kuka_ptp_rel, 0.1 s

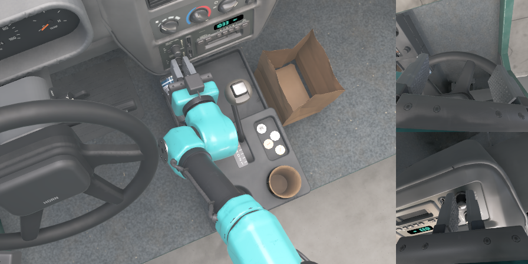R joints -17 65 76 1 -28 -10, 882 28 910, 88 38 -28, -34 92 18, 16. L joints -17 8 116 -21 64 28, 467 250 1132, 0 0 -100, 0 100 0, 94. Camera 571 -5 1829, 18 -1 -98, 1 -100 1

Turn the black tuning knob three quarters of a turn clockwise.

R: PTP_REL {A1 -0.05, A2 0.04, A3 -0.06, A4 0.47, A5 -0.14, A6 10.69}
R: GRIP(8.7)
